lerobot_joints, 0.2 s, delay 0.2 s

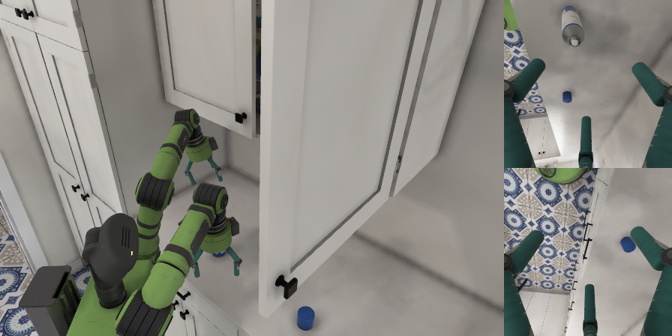R joints 155 4 -104 70 -27 103 -113, 324 35 337, 1 3 -100, 0 100 3, 102. L joints 163 -13 98 88 33 99 93, 280 432 349, 25 1 -97, 20 98 6, 102. Torso joints 640. Camera 393 -653 1089, 3 84 -55, 100 -3 0
{"right_j1.pos": 154.8, "right_j2.pos": 4.0, "right_j3.pos": -104.5, "right_j4.pos": 70.4, "right_j5.pos": -26.5, "right_j6.pos": 103.4, "right_j7.pos": -113.3, "right_grip.pos": 100, "left_j1.pos": 163.5, "left_j2.pos": -13.3, "left_j3.pos": 97.6, "left_j4.pos": 88.0, "left_j5.pos": 32.7, "left_j6.pos": 98.5, "left_j7.pos": 92.6, "left_grip.pos": 100, "t1.pos": 639.7}

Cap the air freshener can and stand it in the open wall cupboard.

{"right_j1.pos": 148.0, "right_j2.pos": 4.8, "right_j3.pos": -108.4, "right_j4.pos": 75.2, "right_j5.pos": -31.9, "right_j6.pos": 92.9, "right_j7.pos": -115.3, "right_grip.pos": 100, "left_j1.pos": 163.3, "left_j2.pos": -10.8, "left_j3.pos": 90.5, "left_j4.pos": 102.9, "left_j5.pos": 45.9, "left_j6.pos": 89.7, "left_j7.pos": 63.1, "left_grip.pos": 100, "t1.pos": 640.0}
